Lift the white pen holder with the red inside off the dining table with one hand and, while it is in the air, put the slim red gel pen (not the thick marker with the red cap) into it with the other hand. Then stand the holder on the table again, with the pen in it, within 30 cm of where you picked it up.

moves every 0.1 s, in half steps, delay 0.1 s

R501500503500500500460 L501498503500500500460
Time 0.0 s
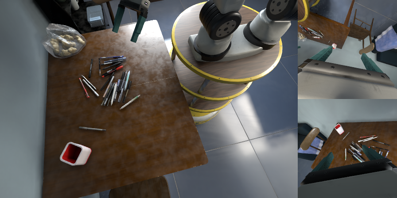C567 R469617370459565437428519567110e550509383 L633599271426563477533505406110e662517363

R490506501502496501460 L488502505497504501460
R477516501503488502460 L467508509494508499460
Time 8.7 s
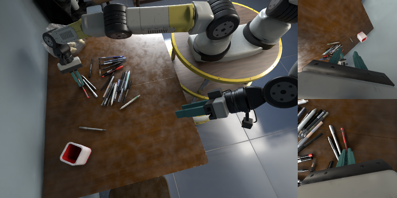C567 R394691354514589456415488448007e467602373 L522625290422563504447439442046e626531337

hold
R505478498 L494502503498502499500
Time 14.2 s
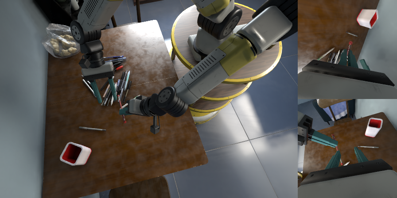C567 R446646307508577437401500488074e506534348 L465653298430570511429430494007e580564333

R422516431492532502536 L499484497487510502500
R425524429492532502500 L499486497490508501500
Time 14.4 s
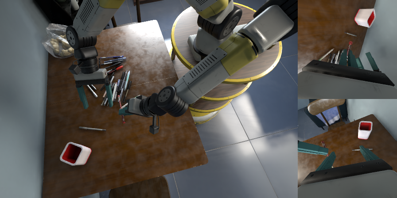C567 R437648299500576435400500500110e504538345 L465651298429570510430429500007e580564333

R428530428493532501500 L500490500495504502500
R432536428493532501500e478550453 L502494501497502501500
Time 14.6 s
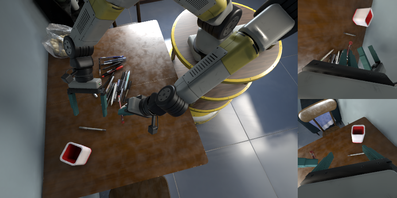C567 R429651291492574433401500511110e501542341 L464650298429570510430429503007e580564333

R438540431492532502500
R450536445494530503500
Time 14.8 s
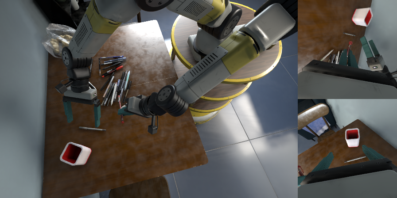C567 R422656283484572433403500523110e499548336 L464650297429570510430429504007e580563333

R470526467496522503500
R485514485496514503500
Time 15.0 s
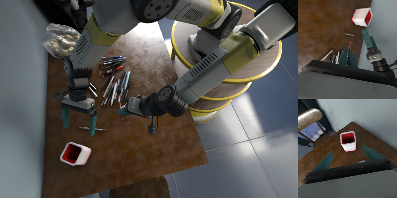C567 R418659279478571433405500531110e498551334 L464650297429570510430429504007e580563333

hold
hold
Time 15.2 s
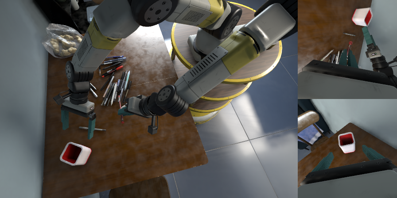C567 R418659278476570433406500534110e498551334 L464650298429570510430429504007e580563333

hold
R497512489
